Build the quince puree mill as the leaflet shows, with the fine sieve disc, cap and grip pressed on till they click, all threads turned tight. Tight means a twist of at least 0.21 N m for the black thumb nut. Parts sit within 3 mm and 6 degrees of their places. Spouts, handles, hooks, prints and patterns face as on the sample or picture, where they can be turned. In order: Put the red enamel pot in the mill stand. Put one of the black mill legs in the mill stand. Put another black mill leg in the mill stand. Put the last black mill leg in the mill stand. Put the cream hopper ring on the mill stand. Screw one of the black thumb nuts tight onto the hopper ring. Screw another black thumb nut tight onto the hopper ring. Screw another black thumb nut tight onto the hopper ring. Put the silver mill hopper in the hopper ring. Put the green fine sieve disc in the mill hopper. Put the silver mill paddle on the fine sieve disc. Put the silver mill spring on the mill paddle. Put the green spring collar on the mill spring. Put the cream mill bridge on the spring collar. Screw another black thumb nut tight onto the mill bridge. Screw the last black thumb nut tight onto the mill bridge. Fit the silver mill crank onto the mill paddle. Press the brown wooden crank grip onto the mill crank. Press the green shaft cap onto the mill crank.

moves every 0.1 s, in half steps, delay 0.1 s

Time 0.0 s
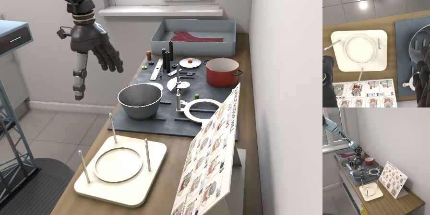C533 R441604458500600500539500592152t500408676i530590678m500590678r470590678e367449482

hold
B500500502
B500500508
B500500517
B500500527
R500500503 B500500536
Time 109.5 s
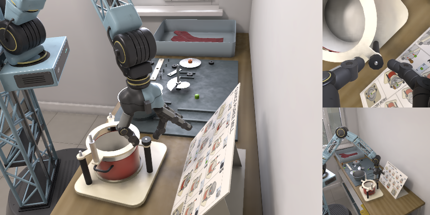C533 R478636423500600500593500537042t500466676i530622660m500531678r470625657e425493495

hold
hold
R500504500t500503500i500503497m500497500
R500506500t500505500m500495500
R500506500
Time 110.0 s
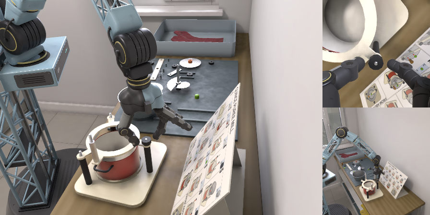C533 R478636423500600500593500537040t500467676i530621660m500530678r470625657e425493495

Rt500505500m500495500
Rt500505500m500495500
Rt500505500m500495500
Rt500505500m500495500
Rt500499500m500495500
Rt500511496i500502498m500482493r500498501
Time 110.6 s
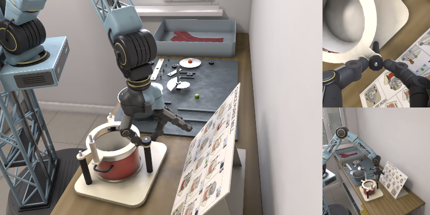C533 R478637423500600500593500537026t500474676i530621661m500523678r470625657e426493495

Rt500524490i500499501m500464482r500495504
Rt500534483i500495504m500452470r500492507
Rt500533484i500493505m500454472r500492506
Rt500533484i500492506m500453472r500492506
Ri500492506r500492506
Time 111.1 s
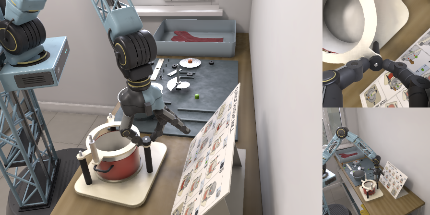C533 R478637423500600500593500537021t500476675i530614666m500520677r470616664e426493495

Ri500492505r500492505
Ri500495503r500492505
R500496503i500498501r500492505
Ri500496502r500492505
Ri500495503r500492504
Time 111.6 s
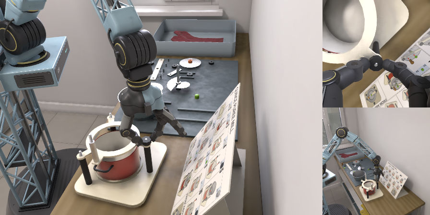C533 R478637423500600500593500537021t500476675i530606671m500520677r470605671e426493495

hold
Ri500496502
Rr500497501
R501496502501508502500
R501496502500520500500i500498501r500497501
R501496502500540500500
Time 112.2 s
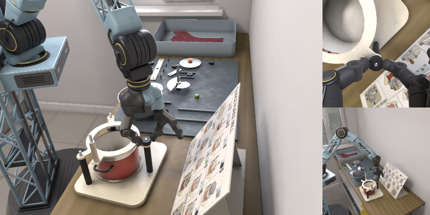C533 R478637423500600500594500535021t500476675i530600674m500520677r470596675e426493495

R500496503500560500500
R500496500498574501500
R500496500498578501500
R500496500500578500500
R500496500500576500500e528512529
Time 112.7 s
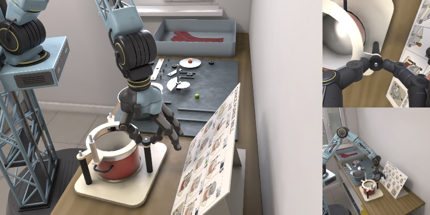C533 R478637423500600500599500483021t500476675i530598675m500520677r470594676e430495499

R500496500500576500500
R500496500500578500500
R500496500500576500500
R500496500500570503500
R500496500501564502500
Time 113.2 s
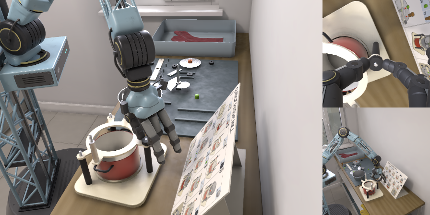C533 R478637423500600500565500424021t500476675i530598675m500520677r470594676e437498506

R498496501500558500500
R498496501500552500500e520512523
R498496501500546500500
R498496501500542500500
R498496501500540500500
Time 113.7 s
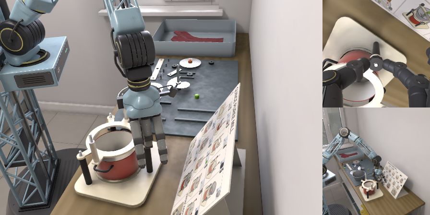C533 R478637423500600500520500402021t500477675i530598675m500521677r470594676e442501511

R500496500501538502500
R498496501501536502500
R498496501500534500500
R498496501500534500500
R498496501500532500500
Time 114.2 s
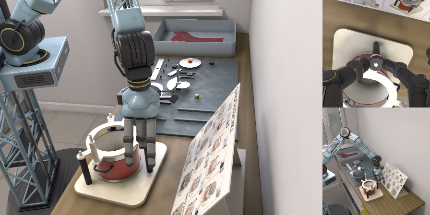C533 R478637423500600500486500401020t500477675i530598675m500520677r470594676e445504514

R498496501500530500500
R497496500500528500500
R498496501500528500500e513512512
R500496500500524500500
R500496500500518500500
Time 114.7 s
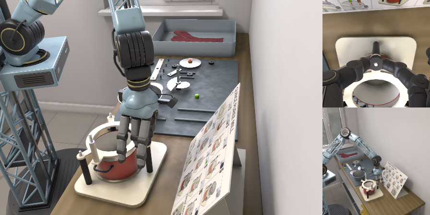C533 R478637423500600500461500408020t500477675i530598675m500520677r470594676e448506517

R500496500502512499500
R500496500500510500500
R497496500501510502500
R497498500501510502500
R497498500500512500500
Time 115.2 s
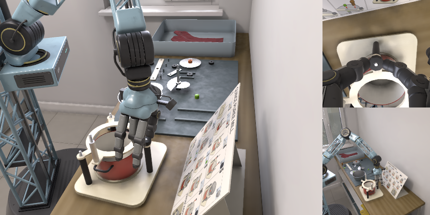C533 R478637423500600500451500413020t500477675i530598675m500520677r470594676e449507518

R498496501500512500500
R498498501500512500500
R500498500500510500500
R500496500500510500500
R500498500502512499500
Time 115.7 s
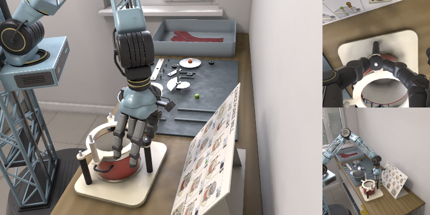C533 R478637423499600500444499417020t500477675i530598675m500520677r470594676e450508519

R498498501502512499500
R498496501500512500500
R498498501500510500500
R499498498500510500500
R499496498500512500500
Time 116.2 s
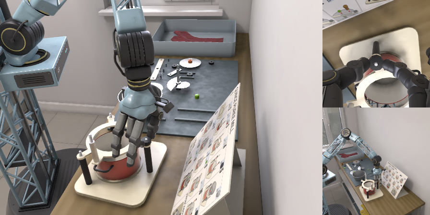C533 R478637423500600500438500422020t500477675i530598675m500521677r470594676e450509519

R500496500500512500500
R498498501500512500500
R497498500502510499500
R500498500502512499500
R500498500500512500500
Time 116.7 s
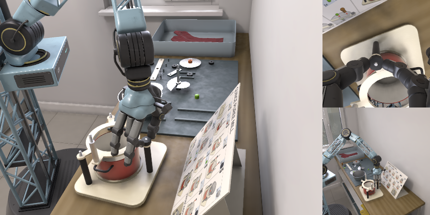C533 R478637423500600500432500427020t500477675i530598675m500520677r470594676e451509520

R500498500500512500500
R500498500500512500500
R499498498500512500500
R497498500500512500500
R497498500500512500500
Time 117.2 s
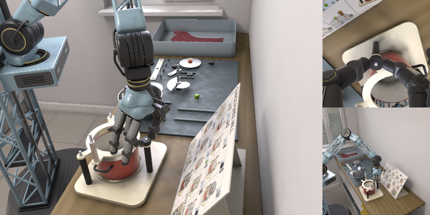C533 R478637423500600500426500432020t500477675i530598675m500520677r470594676e452510520

R497498500500512500500
R500498500500512500500
R500498500500512500500
R499498498500512500500
R500500500500500500500
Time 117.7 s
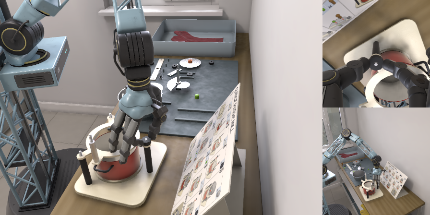C533 R478637423500600500421500438020t500477675i530598675m500521677r470594676e452511521

hold
hold
hold
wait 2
R498498501502500499500t500527488i500499500m500458477
Rt500512496m500481493
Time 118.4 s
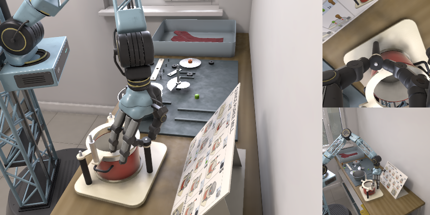C533 R478637423500600500421499438020t500477675i530598675m500520677r470594676e452511521

Rt500499500i500501500m500499500
Ri500501500m500501500
R498498501
R498496501t500500499
Rt500499500m500501500
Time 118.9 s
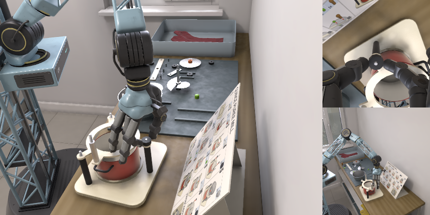C533 R478637423500600500422500438025t500474675i530599675m500523678r470594676e452510521

R500496500t500495500i500506497m500505500r500507497
Rt500494500i500514491m500507500r500516491
Ri500515491m500505500r500517491
Rt500498500i500513491r500516490
Ri500513490r500514491
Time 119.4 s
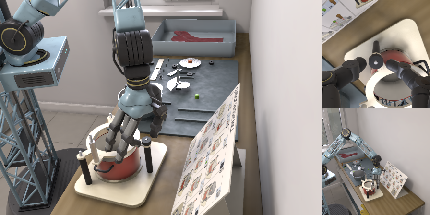C533 R478636423500600500421500438037t500469675i530612667m500529678r470609668e452510521

Rt500500501i500510492r500512490
Ri500511491r500509493
hold
R499502498i500503497r500505496
Rr500503497
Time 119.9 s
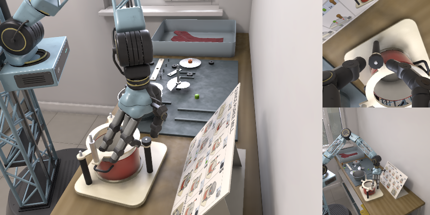C533 R478636423500600500422500438037t500468676i530624658m500529678r470623659e452510521

Ri500502498
Rr500502498
hold
R498494501
R498484501
R501464502
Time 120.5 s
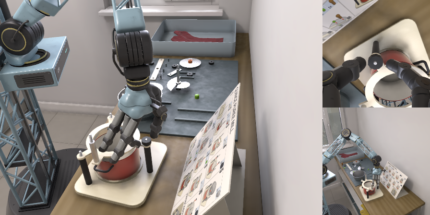C533 R477636423500600500421500438037t500469676i530623659m500529678r470623659e452510521

R503442503
R507428515500496500500t500498500m500503500
R513424534500490500500
R526440560501484502500e472466551
R532468583501478502500e477474559
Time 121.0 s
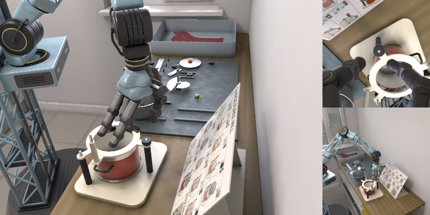C533 R479622427500600500424500436040t500468676i530623659m500531678r470623659e446503526

R540498598501474502500e480482562
R542514604500474500500e483486560
R544522605500472500500e486488557
R543524608500472500500e486492554
R544524605500472500500e486494552
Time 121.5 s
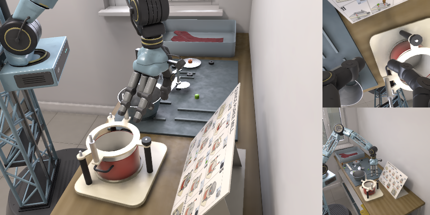C533 R489620451500600500440500420042t500467676i530623659m500532678r470623659e440497541

R542524606502472499500e488496547
R544524605502472499500
R542524604500474500500
R544522605500474500500
R542522606501472502500
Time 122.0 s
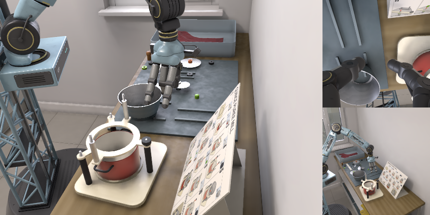C533 R500626478500600500461500408042t500467676i530623659m500532678r470623659e437497555

R542524606502472499500
R544524605502472499500
R542522604502472499500e500514543
R544524605500474500500e501518544
R542524606500474500500e501518541
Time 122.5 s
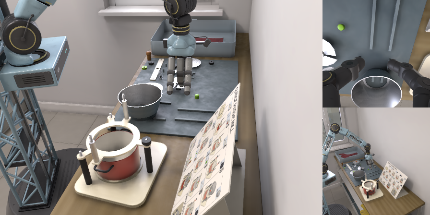C533 R511632506500600500486500401042t500467676i530623659m500532678r470623659e436499565

R542524606502472499500e503518537
R542522604502472499500
R544524605502472499500
R544524605500472500500
R542524604500472500500
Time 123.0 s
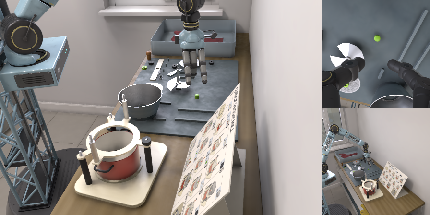C533 R522639533500600500510500401042t500467676i530623659m500532678r470623659e437504576

R541522605502474499500
R544522605502474499500
R544522605502472499500e512538538
R544526605502472499500
R541524605502472499500
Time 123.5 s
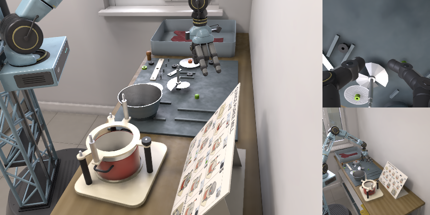C533 R534645560500600500535500406042t500467676i530623659m500532678r470623659e440513585

R542522604502474499500
R542524604502474499500
R544524605502472499500
R542524604502472499500
R542522604502474499500e519558531
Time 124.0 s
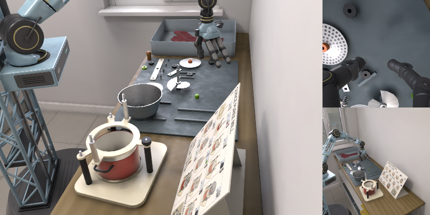C533 R545651588500600500557500418042t500467676i530623659m500532678r470623659e445524593

R537522595502476499500
R531522579502480499500
R522522550502486499500
R512522526502492499500
R505518509
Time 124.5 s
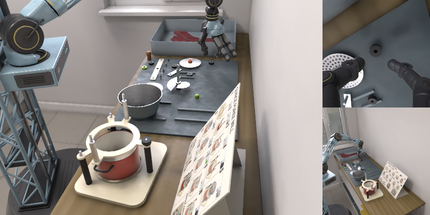C533 R554657610500600500572500431042t500467676i530623659m500532678r470623659e450538599

hold
hold
hold
hold
R499506498
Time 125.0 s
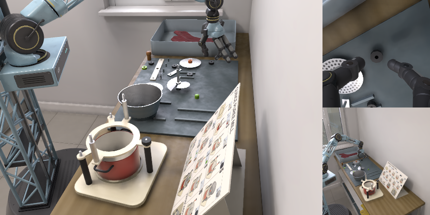C533 R554659611500600500573500431042t500467676i530623659m500532678r470623659e450540600

R500514497
R502528499
R502536499t500502500i500502498m500499500r500502498
R500532500t500506500m500495500
R500520500
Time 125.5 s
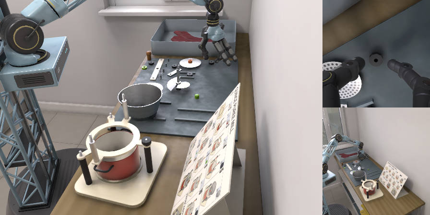C533 R555664611500600500573500431042t500467676i530623659m500532678r470623659e452543600

Rt500505500m500495500
R500502500t500505500m500495500
Rt500505500m500495500
Rt500505500m500495500
Rt500505500m500495500
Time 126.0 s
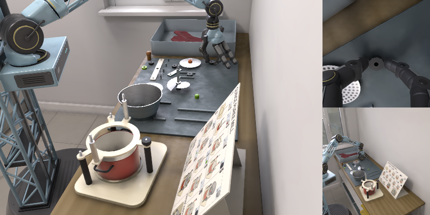C533 R555667611500600500573500431027t500474676i530622659m500525678r470622659e452544600

Rt500503499i500502498m500496499r500502498
Rt500507497i500499501m500489496r500499501
Rt500511495i500495504m500483493r500495504
Ri500492506m500482493r500492506
Rt500512496i500491507r500491507
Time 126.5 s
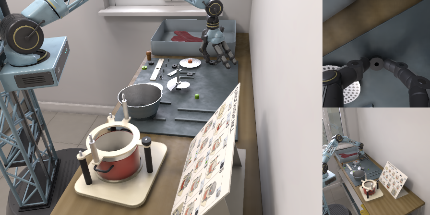C533 R555667611500600500573500431023t500477676i530620661m500523678r470620661e452544600

R500498500i500492506m500482494r500492506
R500490500i500492505r500492505
R499476498i500494504r500495504
R491458489i500495503r500496503
R481446475498502501500i500494503r500495503
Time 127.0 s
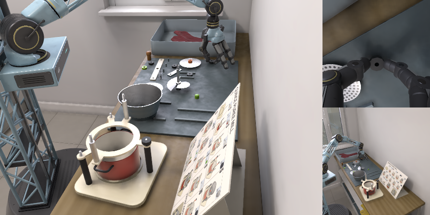C533 R555665611500600500573500431022t500477675i530607670m500523678r470607670e452543599

R465444451i500495503r500498501
R451450429500504500500i500495502r500501499e461422486
R439454415500504500500i500495502r500499500
R437456412498504501500
R437458412498504501500i500495502r500496502
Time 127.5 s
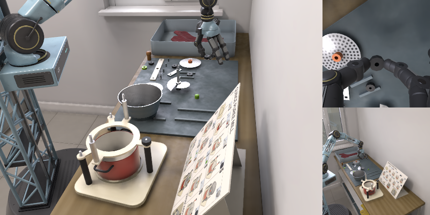C533 R545652597501600500571500430022t500477675i530600674m500523678r470606671e444525596

R438458411498504501500i500496502r500495502
R435456410498504501500
R435456410498506501500r500495502
R437456409r500495502
R438456411500504503500
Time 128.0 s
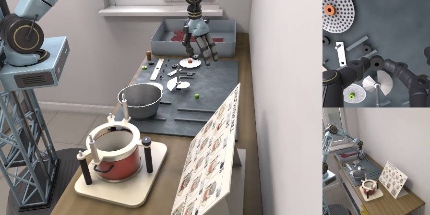C533 R528641574501600500568499427022t500477675i530595676m500523678r470598675e433506586

R437460409500504503500e460448460
R437462409498504501500e459452462
R435466410498504501500e460454460
R436468408498506501500e462456456
R434472406e463460455
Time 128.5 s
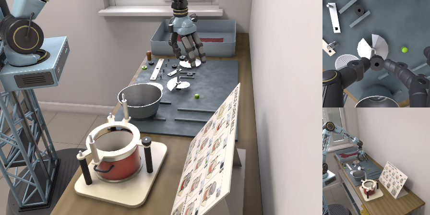C533 R511631551501600500565500424022t500477675i530594676m500523678r470595676e422492574

R433474407500504503500e462462453
R433474407500506503500e463466455
R434476406498506501500e463468455
R434476406498504501500e463468455
R434476406498504501500e463472455
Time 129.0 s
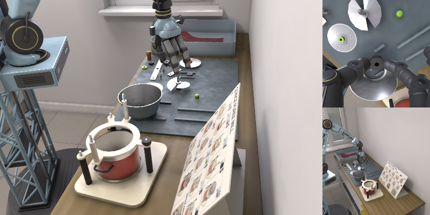C533 R494624527501600501562500421022t500477675i530594676m500523678r470595676e412481562

R434474406498506501500e463474455
R434476409e462476456
R436476408500504500500e463478458
R434476406501504502500
R434474406500506503500
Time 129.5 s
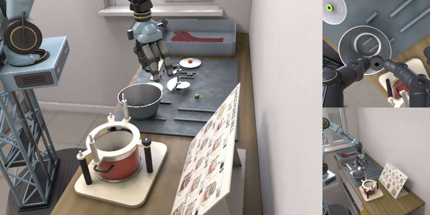C533 R477618503501600501559500419022t500477675i530594676m500523678r470595676e402474549

R434474406498506501500
R434476409498504501500
R433476407498504501500
R434480406498504501500
R437484409498504501500
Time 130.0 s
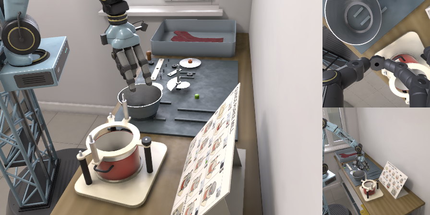C533 R460612479501600501555501417022t500477675i530594676m500523678r470595676e392470538

R443496419498504501500
R455514436498504501500
R472544461
R486570481
R496580493
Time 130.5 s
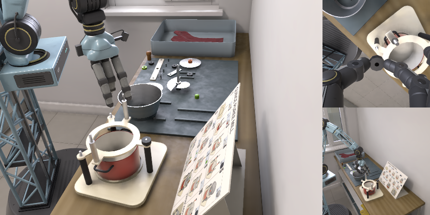C533 R446613460501600501553501415022t500477675i530594676m500523678r470595676e395471532

R499576498e570528489
R500556500t500510497m500481493e552522492
R500536503
R498516501
hold
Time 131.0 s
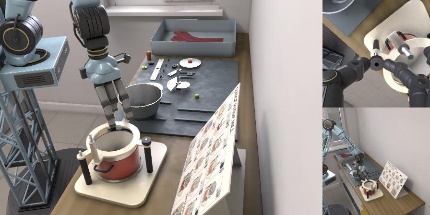C533 R446630460500600501553501415022t500477676i530594677m500523678r470595676e410477530

hold
hold
R500500500499500498500
R500504503495500497500
R500508503493500498500
R500510503
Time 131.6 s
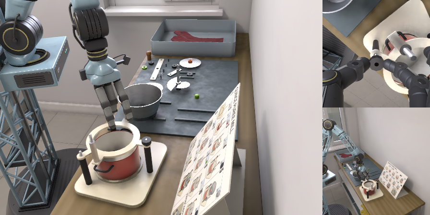C533 R446631459501600499553499415022t500477676i530594677m500522678r470595676e409476530

R500512500
R499512498
R500510500
R500510500
R500510500
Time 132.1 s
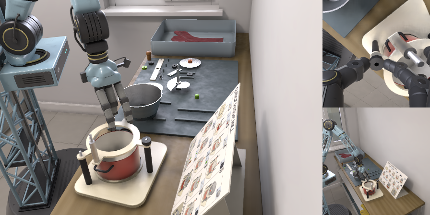C533 R446634460501600497553497415022t500477676i530594677m500522678r470595676e411477529

R499508498
R500506500
hold
hold
R500500497t500505498m500491497
R502498496t500501500m500499500
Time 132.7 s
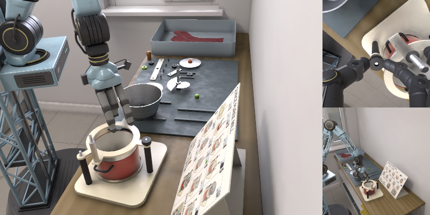C533 R446636460501600497553497415022t500477676i530594677m500522678r470595676e413478529

R505500490t500499500m500501500
R507500486
R508498485503500500500t500501499m500502500
R512498484505500503500t500502499m500502500
R529500485t500500499i500502499m500505500r500502499
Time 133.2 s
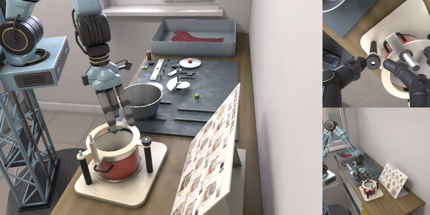C533 R447635458501600499553499415031t500469677i530594677m500524678r470595676e414479528

R549500486t500499498i500516492m500508500r500515492
R554500477i500520489r500517491
R542500463i500518489r500517490
R519500455t500509497i500512491r500515490
R495500454t500510497i500510492r500513490
